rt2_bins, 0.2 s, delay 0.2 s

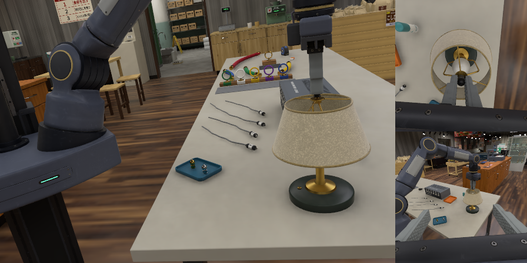R 366 -61 1186, 6 98 -17, 100 -6 5, 110. L 499 522 988, 0 0 -100, 69 -72 0, 12. Camera 916 58 1141, -84 43 -33, 49 86 -15

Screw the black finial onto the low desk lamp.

0 128 128 128 128 128 128 0 127 128 128 129 128 128 199
